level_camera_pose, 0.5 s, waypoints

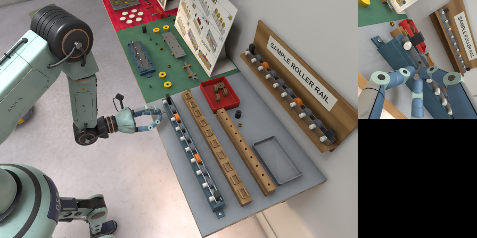R -115 714 538, 91 16 37, 40 -49 -78, 8, tips 0 -12 147, 8 5 145, -12 7 147. Base. Camera 778, -4 81 58, 100 5 0
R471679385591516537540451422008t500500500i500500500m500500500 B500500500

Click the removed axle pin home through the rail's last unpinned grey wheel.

R473679385591516537540451422000t500509495i491495495m511491493 B500501500
